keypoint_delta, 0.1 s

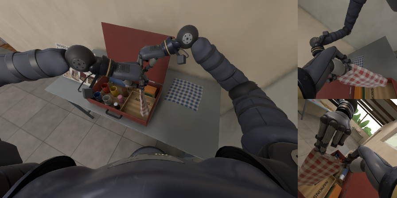R -31 330 366, -35 94 3, -94 -35 4, 0, tips 15 40 125, 24 49 125, 6 49 126, -10 43 56, -22 42 51. L -29 329 266, 34 92 18, -94 34 3, 0, tips 14 -36 125, 25 -48 125, 6 -49 125, -10 -43 56, -22 -42 51. Base. Head -3 58. Camera 727, 0 85 53, 100 0 0

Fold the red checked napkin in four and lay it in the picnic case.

R499500500501500500501500500t505537481i494482492m498481488r500500500l500500500 L499500500t506462481i494516492m499516490r500500500l500500500 E500499
